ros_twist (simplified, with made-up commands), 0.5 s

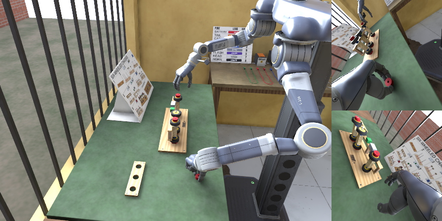R 442 -250 123, 0 0 -100, 82 58 0, 60, tips 15 9 124, 24 84 125, 6 84 126, -10 41 66, -21 39 59. L 350 329 17, 1 -2 -100, -26 97 -3, 20, tips 15 -28 125, 23 -63 126, 6 -63 125, -10 -40 64, -21 -39 58. Base. Camera 423 1048 776, 8 -84 -53, -99 -10 1

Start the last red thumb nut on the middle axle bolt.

right_twist: {linear: {x: 0.000, y: 0.000, z: 0.000}, angular: {x: 0.00, y: 0.00, z: 0.00}}
right_gripper: {position: 0.061}
right_thumb: {thumb_x: 0.000, thumb_y: 0.000, thumb_z: 0.000}
right_index: {index_x: 0.000, index_y: 0.000, index_z: 0.000}
right_middle: {middle_x: 0.000, middle_y: 0.000, middle_z: 0.000}
right_ring: {ring_x: 0.000, ring_y: 0.000, ring_z: 0.000}
right_little: {little_x: 0.000, little_y: 0.000, little_z: 0.000}
left_twist: {linear: {x: 0.034, y: -0.085, z: 0.144}, angular: {x: 0.00, y: 0.01, z: 0.71}}
left_gripper: {position: 0.004}
left_thumb: {thumb_x: 0.000, thumb_y: 0.000, thumb_z: 0.000}
left_index: {index_x: 0.001, index_y: 0.005, index_z: -0.002}
left_middle: {middle_x: 0.000, middle_y: 0.005, middle_z: -0.002}
left_ring: {ring_x: 0.000, ring_y: 0.000, ring_z: -0.005}
left_little: {little_x: 0.001, little_y: 0.000, little_z: -0.003}
cmd_vel: {linear: {x: 0.000, y: 0.000}, angular: {z: 0.000}}
